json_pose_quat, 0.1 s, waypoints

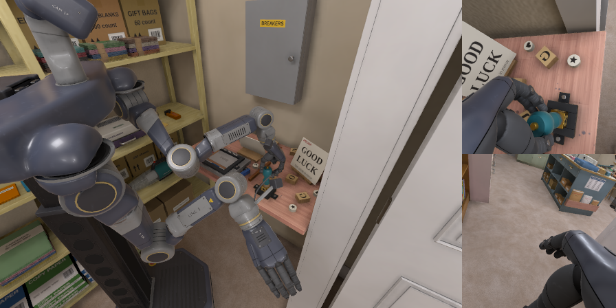R 462 -320 132, 33 -9 -94, 14 -98 14, 96, tips 15 -12 123, 21 106 124, 4 106 125, -13 107 122, -28 104 102. L 556 54 114, -34 6 -94, -92 17 34, 32, tips 15 -22 124, 24 -68 125, 6 -70 126, -10 -43 56, -22 -41 51. Base. Camera 304 -566 672, 14 80 -58, 98 -19 -4
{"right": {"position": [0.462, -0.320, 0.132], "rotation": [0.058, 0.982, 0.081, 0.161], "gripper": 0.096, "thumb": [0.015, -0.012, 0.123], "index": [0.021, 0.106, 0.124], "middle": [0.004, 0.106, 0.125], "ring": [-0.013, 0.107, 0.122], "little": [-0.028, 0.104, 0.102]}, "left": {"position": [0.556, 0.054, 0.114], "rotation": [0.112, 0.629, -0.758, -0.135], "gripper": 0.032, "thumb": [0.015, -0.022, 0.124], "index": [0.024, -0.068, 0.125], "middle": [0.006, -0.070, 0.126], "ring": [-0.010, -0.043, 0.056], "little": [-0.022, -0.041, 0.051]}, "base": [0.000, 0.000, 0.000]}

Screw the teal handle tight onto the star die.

{"right": {"position": [0.462, -0.319, 0.133], "rotation": [0.059, 0.982, 0.081, 0.162]}, "left": {"position": [0.555, 0.053, 0.115], "rotation": [0.088, 0.481, -0.858, -0.157], "gripper": 0.017, "thumb": [0.016, -0.051, 0.115], "index": [0.022, -0.051, 0.121], "middle": [0.005, -0.053, 0.119], "ring": [-0.010, -0.043, 0.055], "little": [-0.021, -0.041, 0.051]}}
